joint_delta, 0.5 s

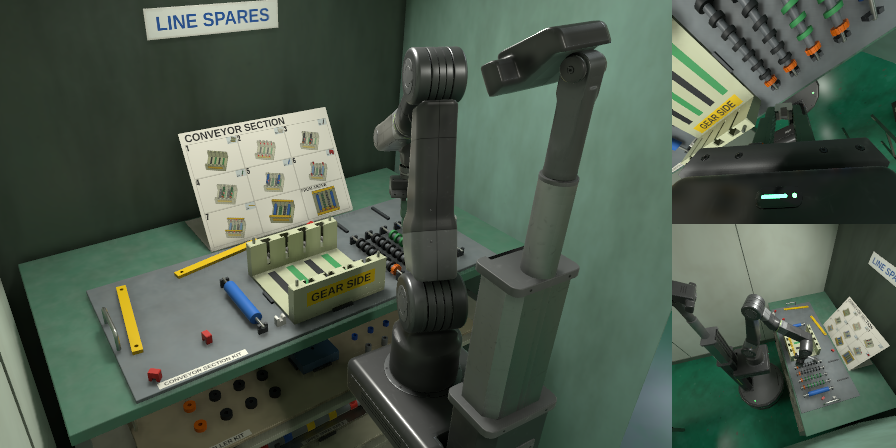R joints 20 22 98 1 69 7, 385 -182 171, -15 7 -99, -46 -89 1, 23. Torso joints 479. Base. Camera -639 606 873, 76 -42 -49, -48 -88 1

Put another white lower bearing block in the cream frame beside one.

R353460549497529445477
